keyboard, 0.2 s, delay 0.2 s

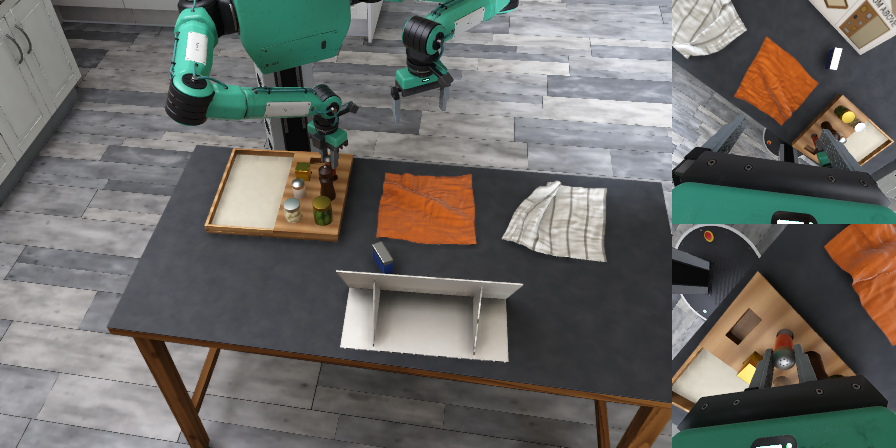R -95 1265 1402, 0 100 0, 73 0 -68, 29. L 142 1009 1282, 0 100 0, -94 0 -33, 110. Base. Camera 1363, -4 74 67, 100 6 0

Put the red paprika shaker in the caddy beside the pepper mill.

R> d1 f9 x10
